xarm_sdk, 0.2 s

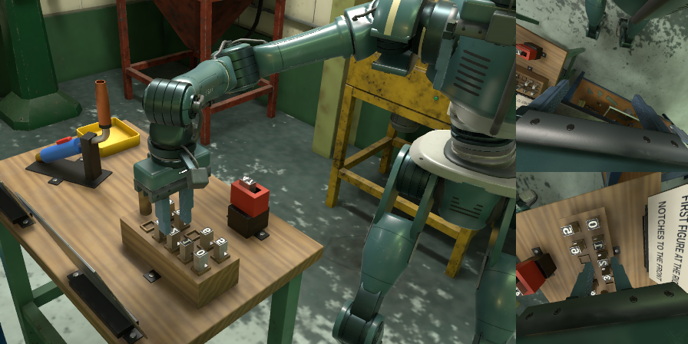R 503 -409 120, -1 0 -100, 96 -28 -1, 31. L 286 -34 368, 0 0 -100, 0 100 0, 110. Base. Camera 1014 -17 630, -75 -37 -54, -48 88 6
right.set_servo_cartesian([502.9, -409.4, 119.7, -179.6, 0.2, 73.7])
right.set_gripper_position(239)
left.set_servo_cartesian([286.4, -34.3, 367.9, -179.9, 0.0, -179.9])
left.set_gripper_position(850)
base.move(0.0, 0.0, 0.0)

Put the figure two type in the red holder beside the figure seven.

right.set_servo_cartesian([502.8, -409.4, 116.7, -179.7, 0.2, 73.7])
left.set_servo_cartesian([286.5, -34.2, 367.9, -179.9, 0.0, -179.9])
base.move(-0.1, 0.0, 0.0)
